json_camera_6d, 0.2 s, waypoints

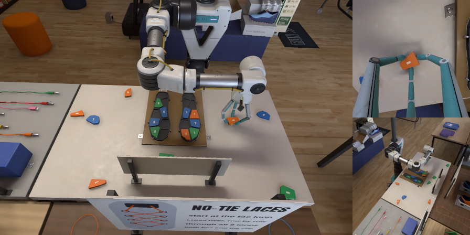R 264 11 927, -3 63 78, -70 -57 44, 37, tips 0 -26 200, 21 12 200, -22 13 200. Base. Camera 733, 3 -63 -78
{"arm": {"position": [0.264, 0.011, 0.927], "rotation": [-0.717, 0.530, -0.452, -0.697, -0.569, 0.437], "gripper": 0.037, "thumb": [0.000, -0.026, 0.200], "index": [0.021, 0.012, 0.200], "middle": [-0.022, 0.013, 0.200]}, "base": [0.000, 0.000, 0.000]}

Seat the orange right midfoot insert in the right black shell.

{"arm": {"position": [0.264, 0.011, 0.927], "rotation": [-0.717, 0.537, -0.444, -0.697, -0.569, 0.437], "gripper": 0.022, "thumb": [0.000, -0.023, 0.200], "index": [0.018, 0.011, 0.200], "middle": [-0.019, 0.011, 0.200]}, "base": [0.000, 0.000, 0.000]}
